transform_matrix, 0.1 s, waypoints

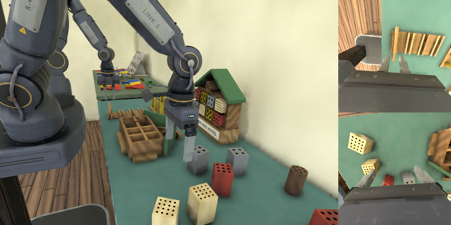R 422 -346 937, 0 0 -100, -1 100 0, 110. L 298 282 902, 0 -1 -100, 100 2 0, 26. Base. Camera 223 -757 1201, 36 87 -35, 93 -36 4
right matrix: -1.000 -0.010 -0.003 0.422 -0.010 1.000 0.005 -0.346 0.002 0.005 -1.000 0.937; gripper: 0.110
left matrix: -0.015 1.000 0.004 0.298 1.000 0.015 -0.010 0.282 -0.010 0.004 -1.000 0.902; gripper: 0.026
base: 0.000 0.000 0.000

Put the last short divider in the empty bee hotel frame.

right matrix: -1.000 0.000 0.000 0.423 0.000 1.000 0.000 -0.346 0.000 0.000 -1.000 0.937
left matrix: -0.013 1.000 -0.001 0.298 1.000 0.013 -0.001 0.283 -0.001 -0.001 -1.000 0.886
